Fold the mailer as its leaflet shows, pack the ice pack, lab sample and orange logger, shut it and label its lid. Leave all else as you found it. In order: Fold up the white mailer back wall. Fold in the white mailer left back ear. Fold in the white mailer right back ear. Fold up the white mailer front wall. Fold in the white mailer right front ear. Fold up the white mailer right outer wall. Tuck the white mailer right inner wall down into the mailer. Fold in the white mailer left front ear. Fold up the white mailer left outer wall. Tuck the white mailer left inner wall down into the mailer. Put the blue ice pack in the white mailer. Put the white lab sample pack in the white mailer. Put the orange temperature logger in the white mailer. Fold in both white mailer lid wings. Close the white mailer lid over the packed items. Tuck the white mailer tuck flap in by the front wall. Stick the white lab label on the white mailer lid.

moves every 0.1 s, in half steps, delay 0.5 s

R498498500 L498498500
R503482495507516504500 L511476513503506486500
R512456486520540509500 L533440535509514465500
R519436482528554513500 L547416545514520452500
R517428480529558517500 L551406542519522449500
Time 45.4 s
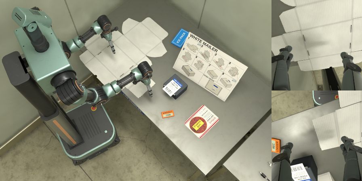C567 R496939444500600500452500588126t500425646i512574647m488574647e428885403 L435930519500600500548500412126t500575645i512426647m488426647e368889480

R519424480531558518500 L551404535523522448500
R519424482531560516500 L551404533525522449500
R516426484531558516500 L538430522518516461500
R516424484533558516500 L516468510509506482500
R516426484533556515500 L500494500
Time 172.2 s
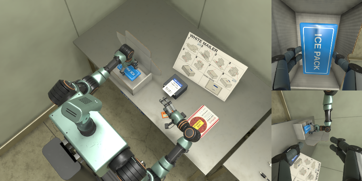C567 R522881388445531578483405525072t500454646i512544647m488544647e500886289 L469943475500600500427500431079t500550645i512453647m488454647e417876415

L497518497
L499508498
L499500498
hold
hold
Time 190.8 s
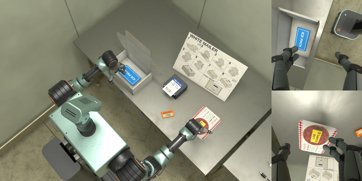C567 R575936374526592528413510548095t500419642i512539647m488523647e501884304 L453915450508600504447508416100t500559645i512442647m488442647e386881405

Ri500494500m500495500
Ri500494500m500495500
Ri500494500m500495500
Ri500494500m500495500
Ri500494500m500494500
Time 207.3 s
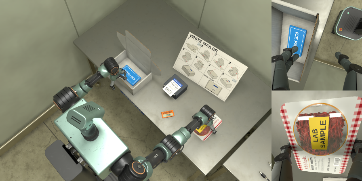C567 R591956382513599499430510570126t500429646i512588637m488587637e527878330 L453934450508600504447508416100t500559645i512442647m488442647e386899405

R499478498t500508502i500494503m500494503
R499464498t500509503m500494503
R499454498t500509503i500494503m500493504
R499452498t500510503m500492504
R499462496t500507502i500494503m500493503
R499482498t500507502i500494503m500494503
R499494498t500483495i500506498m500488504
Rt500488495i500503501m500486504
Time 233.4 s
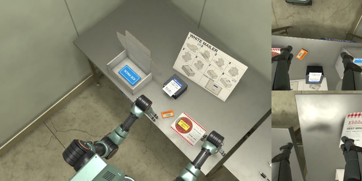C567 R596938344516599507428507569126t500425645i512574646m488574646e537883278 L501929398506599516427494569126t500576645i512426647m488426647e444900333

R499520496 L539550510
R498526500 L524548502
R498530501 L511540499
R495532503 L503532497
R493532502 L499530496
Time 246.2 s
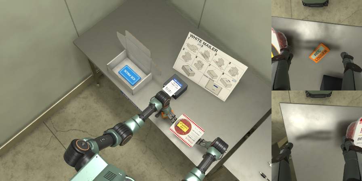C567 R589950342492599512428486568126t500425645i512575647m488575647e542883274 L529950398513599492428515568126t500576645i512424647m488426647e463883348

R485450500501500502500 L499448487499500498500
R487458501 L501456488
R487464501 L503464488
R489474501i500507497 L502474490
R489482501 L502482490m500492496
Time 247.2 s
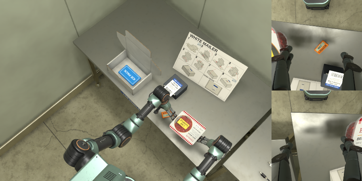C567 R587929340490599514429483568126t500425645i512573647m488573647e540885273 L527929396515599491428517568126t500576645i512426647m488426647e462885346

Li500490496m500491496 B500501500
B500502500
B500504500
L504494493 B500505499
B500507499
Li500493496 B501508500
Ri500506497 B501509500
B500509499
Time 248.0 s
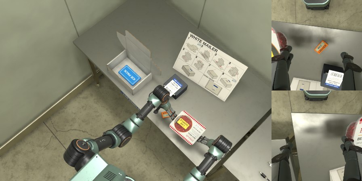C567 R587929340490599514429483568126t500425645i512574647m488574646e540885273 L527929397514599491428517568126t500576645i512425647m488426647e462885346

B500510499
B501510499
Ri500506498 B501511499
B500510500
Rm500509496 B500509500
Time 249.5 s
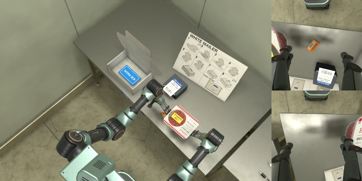C567 R578929349490599514429483569126t500425645i512573647m488573647e531885282 L518929406514599491429517568126t500576645i512426647m488426647e453885356

B500506500
B500508500
Li500492497 B500509499
B501509499
Li500492497 B501510500
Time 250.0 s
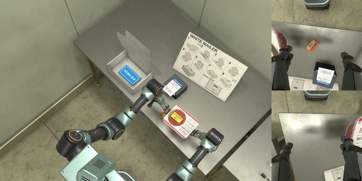C567 R578929349490599514429483569126t500425645i512573647m488574647e531885283 L518929406514599491429517568126t500576645i512427646m488427646e453885356

Ri500508497 B500510500
B500510499
Rm500510495 B501510499
Ri500508496 B501510499
B500508499
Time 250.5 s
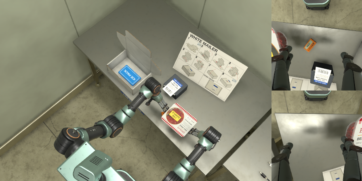C567 R575929352490599514429483569126t500425645i512573647m488574647e528885285 L515929409514599491429517568126t500576645i512426646m488426647e450885359

B500507500
Li500494497 B500506500
B500505500
B500503500
Rm500510495 Lm500491496
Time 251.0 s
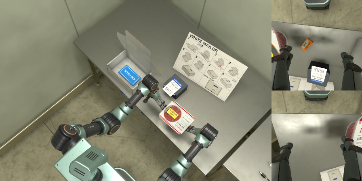C567 R571929356490599514429483569126t500425645i512574647m488574647e524885289 L512929413514599491429517568126t500576645i512425646m488426647e446885364

B500501500
Li500493497 B500502499
Ri500508497 B500503499
B500505500
B501507500
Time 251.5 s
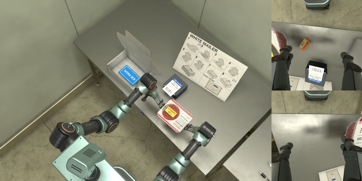C567 R569929358490599514429483569126t500425645i512574646m488574647e522885291 L510929415514599491429517568126t500576645i512426647m488426647e444885366

Rm500509495 B501508499
B500508499
Ri500506496 B500509500
B501510500
Lm500491495 B501510499
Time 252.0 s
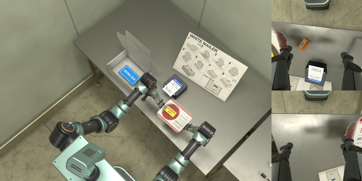C567 R569929358490599514430483569126t500425645i512575647m488574646e521885292 L509929416514599491429517568126t500576645i512426647m488426647e444885366

Ri500507497 B500510499
B500510499
B500509499
Rm500511496 B501508500
Ri500507497 B501507500
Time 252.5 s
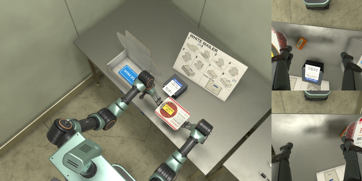C567 R565929362490599514430483569126t500425645i512574647m488573646e518885296 L506929419514599491429517569126t500576645i512426647m488426647e441885370

B500506500
B500505499
Lm500489495 B500504500
Rm500509495
hold
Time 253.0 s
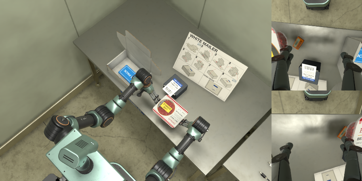C567 R562929365490599514430483569126t500425645i512574646m488574646e514885299 L503929423514599491429517569126t500576645i512426647m488427647e437885374

Rm500509495 Li500494497 B500501499
Rm500509495 B500503499
B500505500
B500507500
B501508499
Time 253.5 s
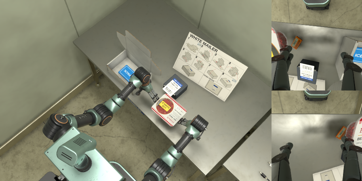C567 R560929367490599514430483569126t500425645i512574647m488575647e513885301 L501929425514599491429517569126t500576645i512426647m488427647e436885375

B501509499
B501510500
B500510500
Ri500508497 Lm500489495 B500510499
Rm500511496 B500510499
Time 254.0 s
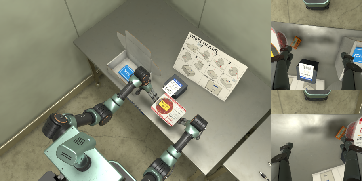C567 R559929368490599514430483569126t500425645i512574647m488573647e511885302 L500929426514599491429517569126t500576645i512426647m488426647e434885377

B501510499
B501509500
B500508500
Ri500506496m500509495 B500507499
B500506499
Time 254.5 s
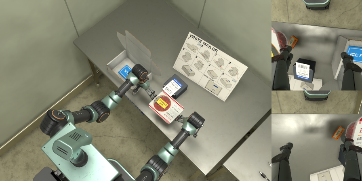C567 R556929372490599514430483570126t500425645i512574647m488573646e508885306 L497929430514599491430517569126t500576645i512426646m488426647e431885381

Rm500509495 Li500494498 B500505500
hold
Li500495498m500490496 B500501500
B501501500
Ri500508497 B501502499
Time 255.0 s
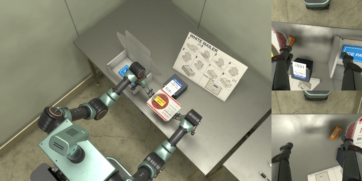C567 R553929375490599514430483570126t500425645i512574647m488575647e505885309 L494929433514599490430517569126t500576645i512426646m488426646e428885384

Ri500508497m500509495 B500504499
Ri500508497 Li500495497 B500505500
B500507500
Lm500490495 B500508500
B500509499
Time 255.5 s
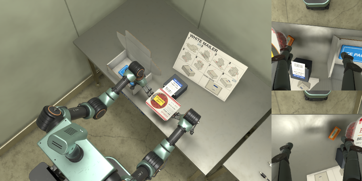C567 R552929376490599514430483570126t500425645i512573646m488574647e504885310 L493929434514599491430517569126t500576645i512425647m488425647e427885385

B501509499
Lm500491494 B501510499
Li500493497 B500510500
B500510500
B501510499
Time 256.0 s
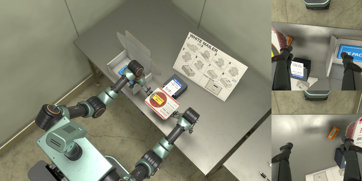C567 R550929378490599514430483570126t500425645i512574647m488574646e501885312 L491929436514599491430517569126t500576645i512427647m488426647e425885387

Li500493497m500488495 B501509499
Li500493497 B500508499
Rm500510496 B500507500
Ri500507497 B500506500
Lm500489495 B500504500
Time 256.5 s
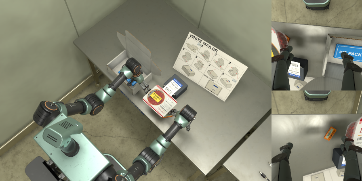C567 R546929382490599514431483570126t500425645i512574647m488574646e498885316 L488929440514599490430517569126t500576645i512427647m488428647e422885391

B500503499
hold
Ri500506496
B500502500
B500504500
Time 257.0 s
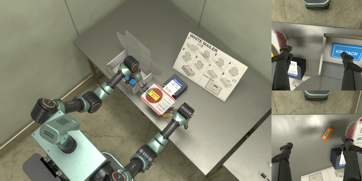C567 R544929384490599514431483570126t500425645i512574647m488574647e495885319 L485929443514599490430517570126t500576645i512426647m488426647e419885395

B501506500
Ri500508497 B501507500
B500508500
B500509499
Ri500508497 B500509499
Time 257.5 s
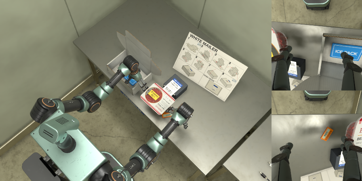C567 R543929385490599514431483570126t500425645i512573647m488574647e494885319 L485929443514599490430517570126t500576645i512426646m488426647e418885395

B501510499
Rm500509495 B501510499
B501510499
Lm500490495 B500510500
Rm500510495 Li500495498 B500509500
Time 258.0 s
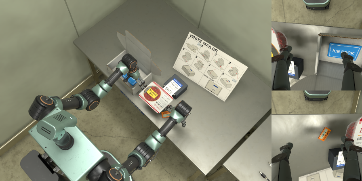C567 R541929388490599514431483570126t500425645i512573647m488574647e492885322 L482929446514599490430517570126t500576645i512426646m488426647e416885398

B500508499
B500507499
B500506500
B500504500
Rm500511495
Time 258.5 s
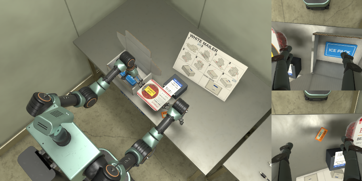C567 R537929391490599514431483571126t500425645i512574647m488573647e488885326 L479929450514599490431517570126t500575645i512426646m488426647e413885402

hold
Ri500507496 B500501500
Lm500489495 B501503500
B501504500
Rm500510496 B500506500
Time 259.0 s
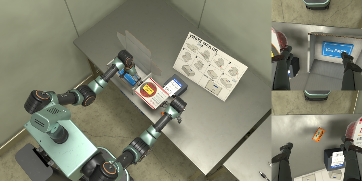C567 R535929394491599514431483571126t500425645i512574647m488573646e486885328 L477929453514599490431517570126t500576645i512426647m488426647e410885405

Ri500507497 B500507499
B500508499
B500509499
B500510500
B501510500
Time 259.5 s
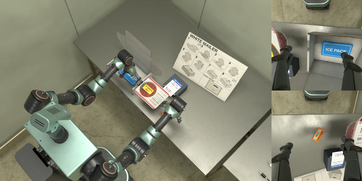C567 R534929394490599514431483571126t500425645i512574646m488574646e485885329 L476929453514599490431517570126t500576645i512426647m488426647e410885406

B501510499
B501510499
Rm500508495 B500509499
B500509500
Ri500507497 Li500495497m500489494 B500508500
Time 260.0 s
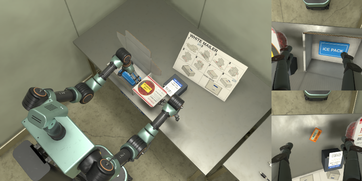C567 R531929397491599514431483571126t500425645i512574646m488575647e482885332 L474929456514599490431517570126t500576645i512426647m488426647e407885409

Rm500509496 B501507500
B501505499
Rm500510496 B500504499
hold
Li500493497 B500501500
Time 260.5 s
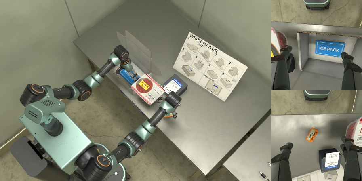C567 R528929401491599514432483571126t500425645i512574646m488574646e479885336 L470929460514599490431517570126t500576645i512426647m488426647e404885413

Lm500487494 B500501500
B500503500
B500505500
Ri500508497 Li500494498m500488495 B501506500
B501507500
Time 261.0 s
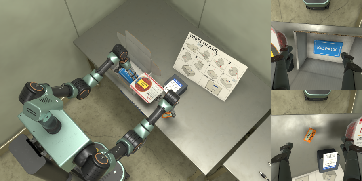C567 R526929403491599514432483571126t500425645i512574647m488574647e477885338 L469929462514599490431517571126t500576645i512427646m488427646e402885415

Lm500489495 B500508499
Lm500490495 B500509499
B500510499
Li500496498 B501510499
Lm500491495 B501510499
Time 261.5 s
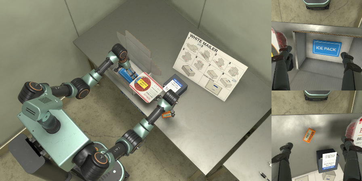C567 R525929404491599514432483571126t500425645i512574647m488574647e476885339 L468929463514599490431517571126t500576645i512425646m488425646e401885416

B500510500
Ri500506497 B500510500
B500509499
B501507499
B500506500
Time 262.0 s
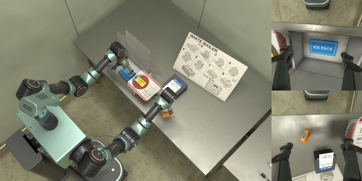C567 R522929407491599514432483571126t500425645i512575647m488574647e472885343 L465929467514599490431517571126t500576645i512425646m488425647e398885420

B500505500
B500504500
hold
hold
B500501500
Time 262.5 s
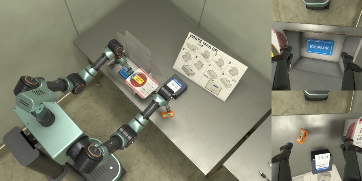C567 R519929411491599514432483572126t500425645i512574647m488574647e469885346 L462929471514599490432517571126t500576645i512426647m488426647e395885423

B500503499
Ri500506496 B500505499
B500506500
B501507500
B501509499
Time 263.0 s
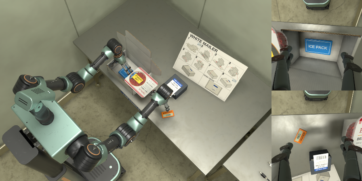C567 R518929412491599514432483572126t500425645i512574647m488574647e468885348 L461929472514599490432517571126t500576645i512426647m488426647e394885425

B501510499
B500511499
Ri500508497 B500512499
B500514499
Ri500508497 Lm500489494 B501515500
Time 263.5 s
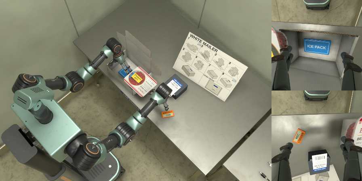C567 R516929414491599514432483572126t500425645i512573646m488574647e466885349 L459929473514599490432517571126t500576645i512426647m488426647e392885427

Ri500508497 B501515499
Li500496497 B501516499
B501516499
B501517499
Li500494498 B501517499
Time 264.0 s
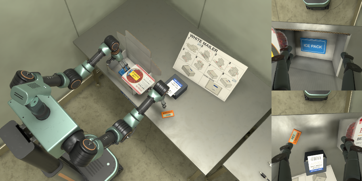C567 R512929418491599514433483572126t500425645i512573646m488574647e462885354 L456929478514599490432517571126t500576645i512426647m488426647e388885431

B500517499
B500517499
Li500494498m500488494 B501517499
B501517499
B501516499
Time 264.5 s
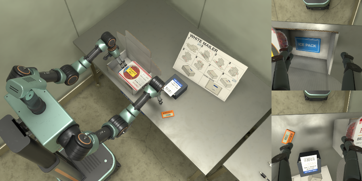C567 R507929424491599514433483572126t500425645i512574647m488574647e457885360 L450929484514599490432517571126t500576645i512427646m488427647e383885438

Lm500487495 B501515498
B501515499
B500514499
B500513499
B501512499
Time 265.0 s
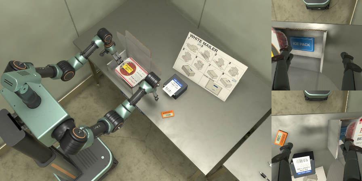C567 R501929431491599514433483572126t500425645i512574647m488574647e450885367 L445929491514599490432517572126t500576645i512426647m488427646e377885445

Lm500490494 B501511499
Li500496498 B500509499
Lm500490494 B500508500
B500507500
B501505500
